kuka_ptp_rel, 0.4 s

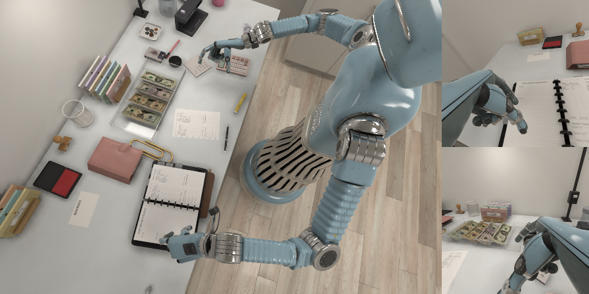R joints 24 58 -29 112 42 -36 66, 561 -143 870, 0 62 -79, 100 0 0, 73, tips 17 22 126, 16 155 128, 7 69 82, -10 63 72, -21 61 63. L joints -6 55 32 100 53 -70 33, 441 553 884, 3 -34 -94, -80 -57 18, 21, tips 17 -58 128, 16 -120 127, 6 -70 81, -9 -63 72, -20 -60 62. Torso joints 364. Camera 392 504 1700, 2 -33 -94, -94 -32 9

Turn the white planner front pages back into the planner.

R: GRIP(73.2)
L: PTP_REL {A1 4.71, A2 1.37, A3 1.25, A4 -17.19, A5 3.61, A6 -1.49, A7 0.74}
L: GRIP(20.0)
